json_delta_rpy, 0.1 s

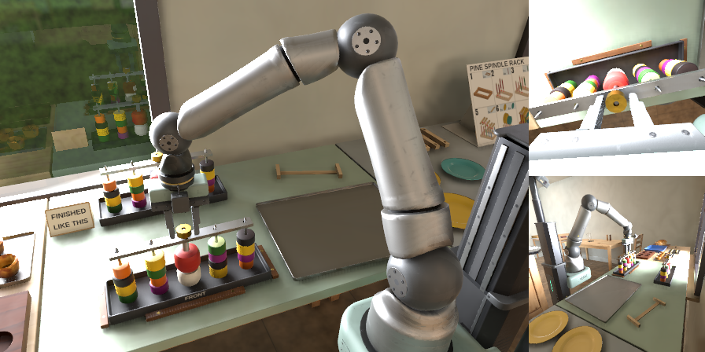R 376 -323 162, 0 0 -100, -99 14 0, 39. Base. Camera 467 358 718, -31 -79 -53, -93 36 1

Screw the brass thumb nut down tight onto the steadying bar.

{"arm": {"rotation": {"roll": 0.0, "pitch": 0.0, "yaw": 0.3}, "grip": 0.22}}
